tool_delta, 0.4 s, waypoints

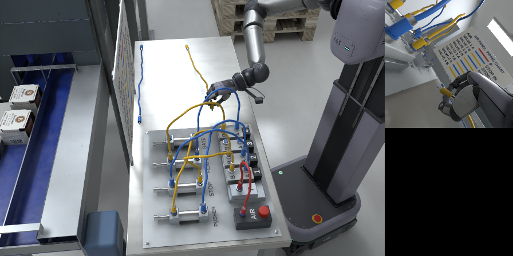R 53 838 897, -57 82 -10, -75 -56 -35, 2, tips 15 28 90, 15 48 91, 6 37 53, -8 36 47. Base. Camera 893, -1 73 69, 100 1 0

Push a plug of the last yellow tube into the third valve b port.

R535486464475476455498t501507497i501494497m500500500r500499501
